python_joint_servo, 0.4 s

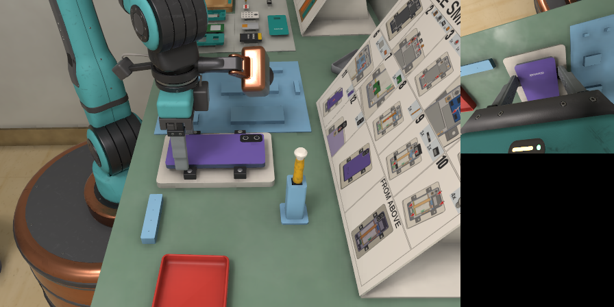R joints 34 -19 123 -1 76 -54, 389 -220 899, -1 -1 -100, -35 94 0, 81. Camera 679 -702 1364, -30 69 -66, 93 37 -3
arm.servo_j([0.585, -0.325, 2.150, -0.012, 1.322, -0.938])
arm.gripper.move(0.081)

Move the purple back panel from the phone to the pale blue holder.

arm.servo_j([0.581, -0.324, 2.150, -0.004, 1.315, -0.937])
